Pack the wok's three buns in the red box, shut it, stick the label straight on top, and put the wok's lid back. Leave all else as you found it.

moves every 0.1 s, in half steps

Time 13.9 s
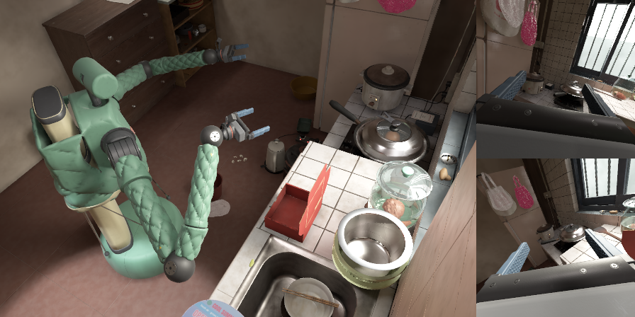C546 R507739535587507548548508413110e422814418 L497767719597480485485498401110e330816765

L500454603507500480500e485474511
L496458608510502482500e482474511
L492468610511506488500
L488478611514508493500e481476510
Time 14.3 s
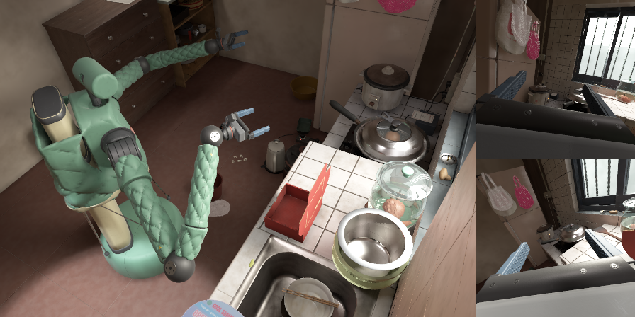C546 R507739535587507548548508413110e421814418 L497759742593470480482508402110e325810768

L482490615516508500500e481474510
L477504615516506509500e478472510
L471516621517504517500e478470510
L465528629516504524500e477472509
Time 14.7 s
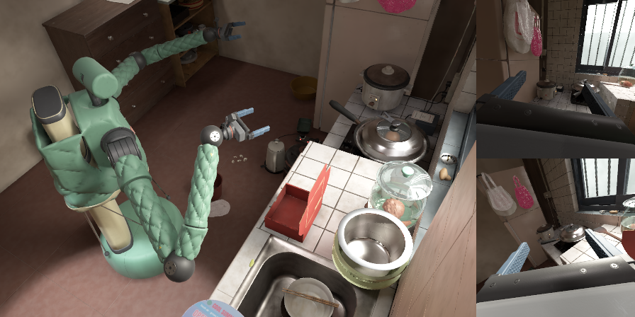C546 R507739535587507548548508413110e421814418 L492762768594482473476518405110e319803770

L459540639514500533500e479472509
L450548640510496538500e478472507
L439556646506490542500e478472507
L430558651503486545500e479472506
